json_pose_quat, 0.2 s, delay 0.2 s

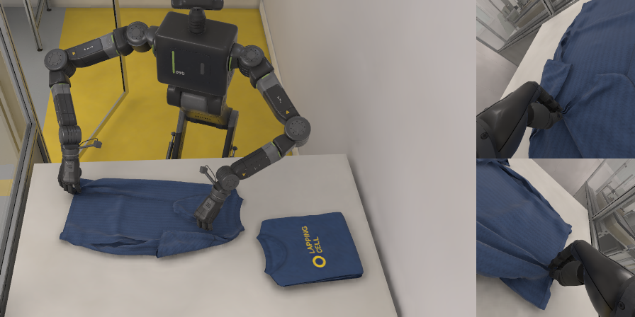R 502 -320 834, 0 0 -100, 96 26 0, 0, tips 14 42 124, 23 52 126, 2 52 126, -13 47 121, -27 49 110. L 513 190 836, -2 1 -100, -88 47 2, 0, tips 14 -40 125, 21 -50 126, 6 -45 124, -13 -47 121, -28 -49 109. Base. Camera 1545 453 2465, -64 -10 -76, -24 97 8
{"right": {"position": [0.502, -0.320, 0.834], "rotation": [0.001, 0.607, 0.795, -0.001], "gripper": 0.000, "thumb": [0.014, 0.042, 0.124], "index": [0.023, 0.052, 0.126], "middle": [0.002, 0.052, 0.126], "ring": [-0.013, 0.047, 0.121], "little": [-0.027, 0.049, 0.110]}, "left": {"position": [0.513, 0.190, 0.836], "rotation": [0.005, 0.516, -0.856, -0.010], "gripper": 0.000, "thumb": [0.014, -0.040, 0.125], "index": [0.021, -0.050, 0.126], "middle": [0.006, -0.045, 0.124], "ring": [-0.013, -0.047, 0.121], "little": [-0.028, -0.049, 0.109]}, "base": [0.000, 0.000, 0.000]}

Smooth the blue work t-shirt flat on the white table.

{"right": {"position": [0.512, -0.320, 0.828], "rotation": [-0.018, 0.609, 0.793, -0.026], "thumb": [0.019, 0.076, 0.106], "index": [0.019, 0.033, 0.117], "middle": [0.004, 0.041, 0.121], "ring": [-0.012, 0.047, 0.122]}, "left": {"position": [0.521, 0.195, 0.828], "rotation": [0.016, 0.516, -0.856, -0.029], "thumb": [0.019, -0.075, 0.107], "index": [0.019, -0.028, 0.115], "middle": [0.005, -0.038, 0.120], "ring": [-0.012, -0.047, 0.121], "little": [-0.028, -0.050, 0.109]}}
